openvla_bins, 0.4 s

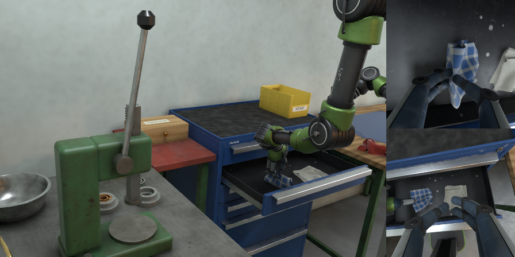R 585 -35 1547, -30 72 63, 87 -7 49, 4, tips 0 -11 145, 12 10 147, -12 10 146. L 356 194 1536, 6 86 50, 85 -31 43, 0, tips 0 12 144, 12 -3 146, -12 -5 145. Base. Camera 1489, 6 -94 -33

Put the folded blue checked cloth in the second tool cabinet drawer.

128 128 128 128 128 128 8 128 128 128 128 128 128 128 128 128 107 145 121 129 132 116 0 128 128 128 128 128 128 128 128 128 128 128 128
